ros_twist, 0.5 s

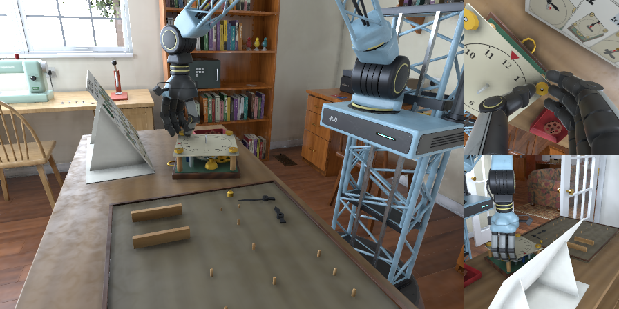R 634 -253 100, 0 0 -100, 37 -93 0, 21, tips 0 -22 176, 30 15 177, 0 22 178, -30 16 177. Base. Camera 912 663 396, -42 -83 -38, -89 45 2

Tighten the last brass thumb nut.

twist: {linear: {x: -0.001, y: 0.000, z: 0.000}, angular: {x: 0.00, y: 0.00, z: -1.78}}
gripper: {position: 0.006}
thumb: {thumb_x: 0.000, thumb_y: 0.000, thumb_z: 0.000}
index: {index_x: 0.000, index_y: 0.000, index_z: 0.000}
middle: {middle_x: 0.000, middle_y: 0.000, middle_z: 0.000}
ring: {ring_x: 0.000, ring_y: 0.000, ring_z: 0.000}
cmd_vel: {linear: {x: 0.000, y: 0.000}, angular: {z: 0.000}}
